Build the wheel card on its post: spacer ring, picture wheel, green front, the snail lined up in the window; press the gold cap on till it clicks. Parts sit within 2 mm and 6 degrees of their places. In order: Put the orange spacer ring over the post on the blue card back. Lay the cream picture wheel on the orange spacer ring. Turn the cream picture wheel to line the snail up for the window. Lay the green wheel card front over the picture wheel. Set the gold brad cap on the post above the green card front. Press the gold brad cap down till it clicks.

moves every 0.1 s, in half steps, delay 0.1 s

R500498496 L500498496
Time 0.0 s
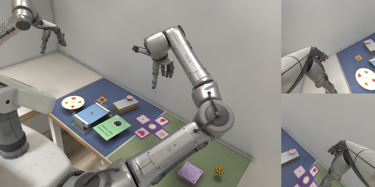C535 R528639467500600500552500586103t509490633i525612635m507613635r489613631e558616374 L401627508500600500449500414104t509510633i525388635m506387635r489387631e323634466

B495499499
B484497498
B475496497
R498492488 B475496497
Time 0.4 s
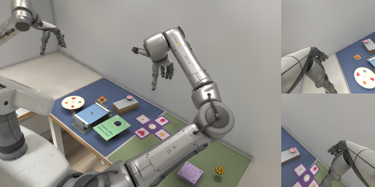C535 R528640465500600499552501586103t509490633i525612635m507613635r489613631e557616371 L401628506500600499448499414104t509510633i525388635m506387635r489387631e322634464

B486497498
hold
hold
hold
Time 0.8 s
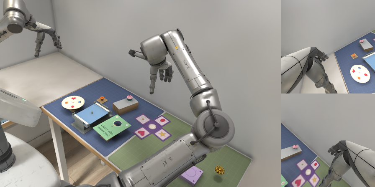C535 R526639457500600500552500585103t509490633i525612635m507613635r489613631e555616364 L399627498500600500448500415104t509510633i525388635m506387635r489387631e321634458

hold
hold
hold
hold
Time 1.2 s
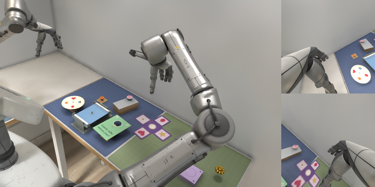C535 R525638457500600500552500585103t509490633i525612635m507613635r489613631e555616364 L399627498500600500448500415104t509510633i525388635m506387635r489387631e321633458

hold
L502498498
hold
Lr500501500
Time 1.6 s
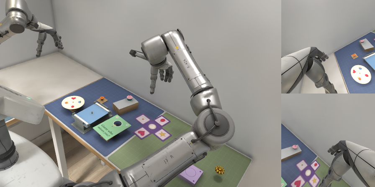C535 R526639457500600500552500585103t509490633i525612635m507613635r489613631e555616364 L400627499500600500448500415104t509510633i525388635m506387635r489387631e321634458

L500498496r499519501
Lr499551488
Li501500500r500567456
Lr501549446
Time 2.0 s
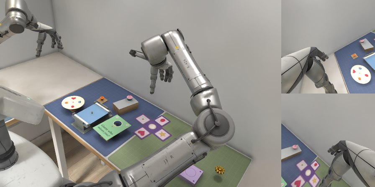C535 R526639457500600500552500585103t509490633i525612635m507613635r489613631e555616364 L400627499500600500448500415104t509510633i525388635m506387635r488423627e321634458

Lr502520457
hold
Lr501501493
L502500498t500497501i500502501m500501500r500499495
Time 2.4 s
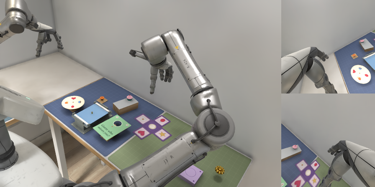C535 R526639457500600500552500585103t509490633i525612635m507613635r489613631e555616364 L400627499500600500448500415104t509510633i526388635m506387635r489457576e321634458

L514512500500496500500t501493501i500505501m500505500e504496502
L530528502500492500500t502490501i500509501m500508500e510496506
L546542506500490500500t502489500i500509500m500511500r500500499e522506516
L558552509502488500500t502491499m500511500e536522528
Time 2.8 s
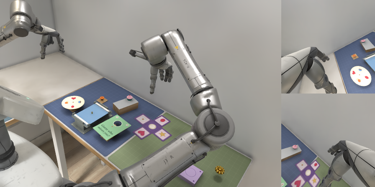C535 R526639457500600500552500585103t509490633i525612635m507613635r489613631e555616364 L402630499500600499450500413094t510503634i525396637m506392635r489456572e321633458

L562558511502486500500t501491500m500511500
L562560511500486500500t501491500i500502498m500511500
L562560509500486500500t502490500i500506499m500511500
L562558509502486500500t502489500i500509500m500511500
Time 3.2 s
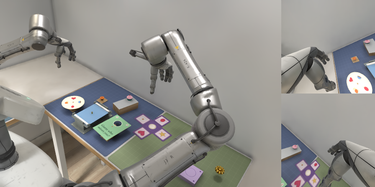C535 R526639457500600500552500585103t509490633i525612635m507613635r489613631e555616364 L417645502500600499460499408070t512490634i526401636m506407635r489457571e330638464

L562556509502486500500t502490500i500510500m500511500
L562558511500486500500t502491500i500511500m500511500
Re500502502 L562558511500486500500t501492500i500511500m500505500e550516521
L562558511502486498500t500498500i500511500m501505500e546508516
